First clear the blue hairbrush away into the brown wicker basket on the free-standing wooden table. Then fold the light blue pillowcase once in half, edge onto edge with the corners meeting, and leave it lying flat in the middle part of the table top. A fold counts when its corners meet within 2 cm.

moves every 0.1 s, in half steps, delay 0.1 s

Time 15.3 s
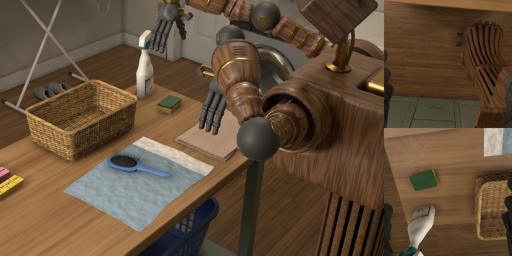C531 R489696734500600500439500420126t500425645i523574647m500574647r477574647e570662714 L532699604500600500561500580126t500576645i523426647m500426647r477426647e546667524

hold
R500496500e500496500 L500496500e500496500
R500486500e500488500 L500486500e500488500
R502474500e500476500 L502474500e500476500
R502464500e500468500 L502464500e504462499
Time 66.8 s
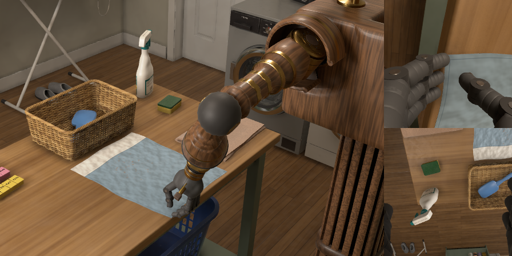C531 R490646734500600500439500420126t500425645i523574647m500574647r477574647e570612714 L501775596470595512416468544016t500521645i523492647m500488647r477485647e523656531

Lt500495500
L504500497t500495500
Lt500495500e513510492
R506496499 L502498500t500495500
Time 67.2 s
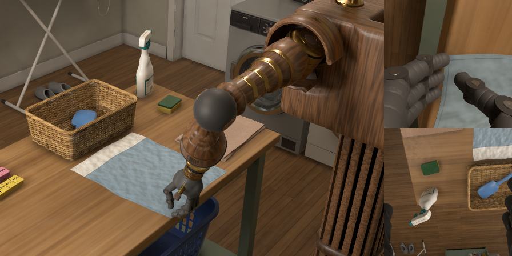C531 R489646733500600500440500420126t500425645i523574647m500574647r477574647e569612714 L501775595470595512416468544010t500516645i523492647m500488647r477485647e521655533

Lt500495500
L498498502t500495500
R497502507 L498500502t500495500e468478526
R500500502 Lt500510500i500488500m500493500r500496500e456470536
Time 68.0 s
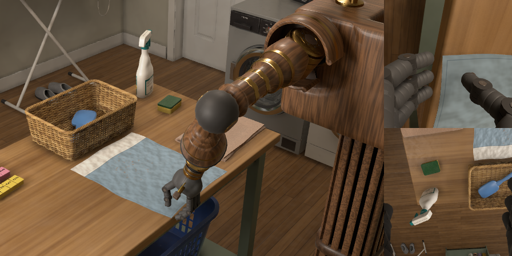C531 R489647734500600500439500420126t500425645i523574647m500574647r477574647e570612714 L500775596470595511417468545038t500529645i523472647m500473647r477471647e522655532

L498500502494506503500
L497502505494506503500
L495502505494506503500
L494500503492506503500
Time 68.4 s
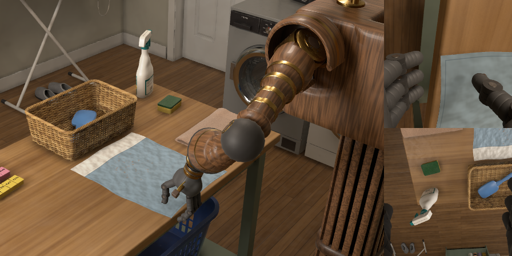C531 R489646734500600500439500420126t500425645i523574647m500574647r477574647e570612714 L500775596468594509420468551056t500538645i523464647m500464647r477464647e537669525

L494500503493506505500
L496500503495508505500
L496500503494506503500
L496500503494506503500
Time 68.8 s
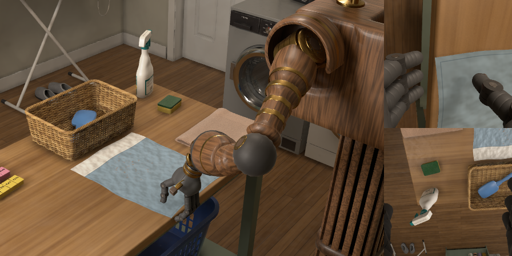C531 R490646733500600500439500420126t500425645i523574647m500574647r477574647e570612714 L499775597466594506424469557057t500538645i523464647m500464647r477464647e545677524

L496500503494506503500
L496500503496504503500
L498500502498502502500
L500504498
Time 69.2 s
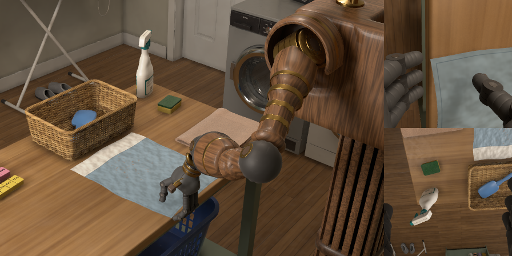C531 R489646734500600500439500420126t500425645i523574647m500574647r477574647e570612714 L498775598465593504426469560057t500538645i523464647m500464647r477464647e549683524

L502512498
L500518500
L500518502
L500516500
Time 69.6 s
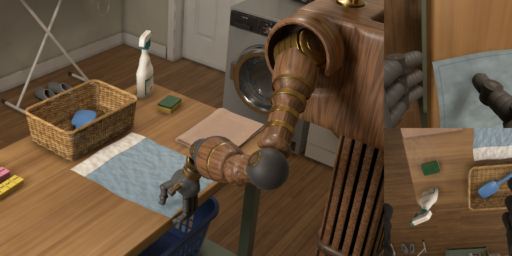C531 R489646734500600500439500420126t500425645i523574647m500574647r477574647e570612714 L498778597464593504426469560057t500538645i523464647m500464647r477464647e553688525

L502514500
L502510502
L500506500
hold
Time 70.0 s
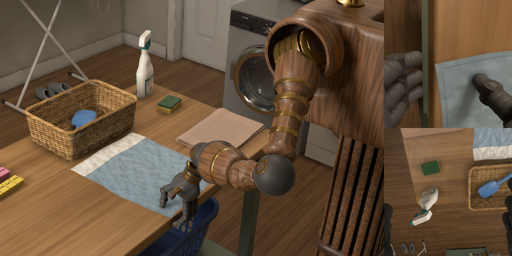C531 R489646734500600500439500420126t500425645i523574647m500574647r477574647e570612714 L498781598464593504426469560057t500538645i523464647m500464647r477464647e558693527

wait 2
Lt500501500
Lt500496500i500504500m500504500r500504500
L502502498t500495499i500503499m500503499r500503499
L503500495t500497500i500503500m500504500r500503500
L507500495t500495500i500505500m500505500r500505500
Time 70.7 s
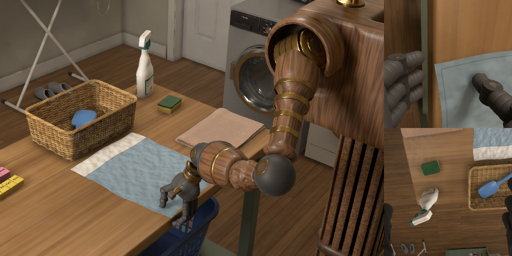C531 R490646734500600500439500420126t500425645i523574647m500574647r477574647e570612714 L498781598464593504427469560054t500537645i523466647m500466647r477466647e558693527

L507500495t500495500i500502500m500503500r500503500
L505498495t500497500i500503500m500503500r500503500
L505498495t500495500i500505500m500505500r500505500
L505500495t500495500m500505500r500505500
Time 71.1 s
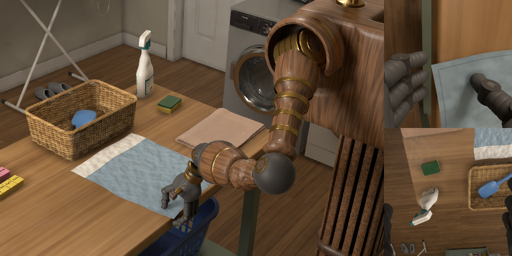C531 R489646734500600500439500420126t500425645i523574647m500574647r477574647e570612714 L499781597464593504427469560048t500535645i523469646m500469647r477469647e558691526

L505498495t500491500i500505500m500505500r500505500
L505498495t500495500i500505500m500505500r500505500
L506500497t500492500i500505500m500505500r500505500
L506500497i500505500m500505500r500505500
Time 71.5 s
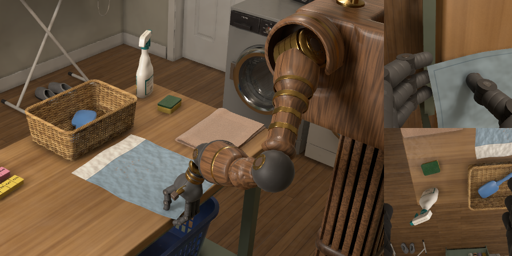C531 R489646734500600500439500420126t500425645i523574647m500574647r477574647e570612714 L500780596464593504427469560037t500530645i523475646m500475647r477475647e557689525

L505502495i500505500m500505500r500505500
L505504495t500493498i500503499m500504499r500503499
L505504495t500484495i500507498m500507498r500507498
Lt500476491i500510496m500510496r500511496
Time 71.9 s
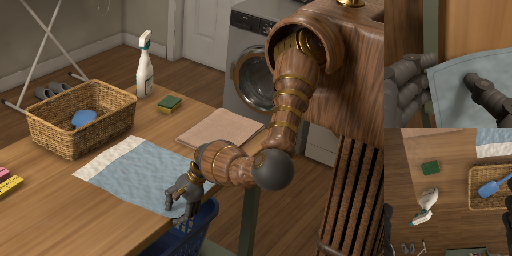C531 R490646734500600500439500420126t500425645i523574647m500574647r477574647e570612714 L501780596464593504427469560029t500527645i523480646m500481647r477481646e556688524

L501502496i500509497m500509497
L501504494t500483494i500507498m500507498r500507498
Lt500492498i500504500m500504500
Lt500498501i500500502m500501501r500501501
